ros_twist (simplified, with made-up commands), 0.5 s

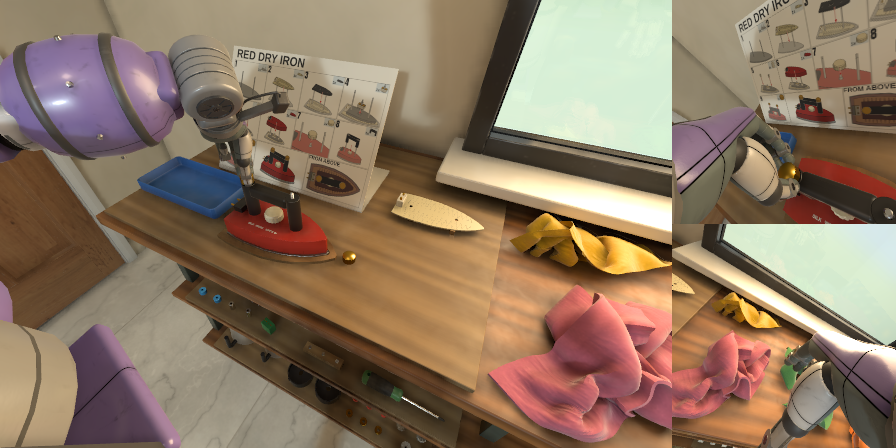R 462 -202 217, 0 0 -100, 100 0 0, 96, tips 15 -12 123, 21 106 124, 4 106 125, -13 107 122. L 419 486 149, 0 -1 -100, -50 -87 1, 17, tips 16 -30 124, 24 -62 125, 6 -62 125, -10 -43 56. Base. Head 41 43. Camera 175 54 459, 55 48 -68, 65 -76 0

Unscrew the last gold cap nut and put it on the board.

right_twist: {linear: {x: 0.000, y: 0.000, z: 0.000}, angular: {x: 0.00, y: 0.00, z: 0.00}}
right_gripper: {position: 0.096}
right_thumb: {thumb_x: 0.000, thumb_y: 0.000, thumb_z: 0.000}
right_index: {index_x: 0.000, index_y: 0.000, index_z: 0.000}
right_middle: {middle_x: 0.000, middle_y: 0.000, middle_z: 0.000}
right_ring: {ring_x: 0.000, ring_y: 0.000, ring_z: 0.000}
left_twist: {linear: {x: 0.000, y: -0.001, z: -0.002}, angular: {x: -0.01, y: 0.01, z: 1.86}}
left_gripper: {position: 0.002}
left_thumb: {thumb_x: -0.004, thumb_y: 0.001, thumb_z: 0.000}
left_index: {index_x: 0.000, index_y: 0.000, index_z: 0.000}
left_middle: {middle_x: 0.000, middle_y: 0.000, middle_z: 0.000}
left_ring: {ring_x: -0.002, ring_y: -0.004, ring_z: -0.003}
cmd_vel: {linear: {x: 0.000, y: 0.000}, angular: {z: 0.000}}
head: {pan: 0.00, tilt: 0.00}
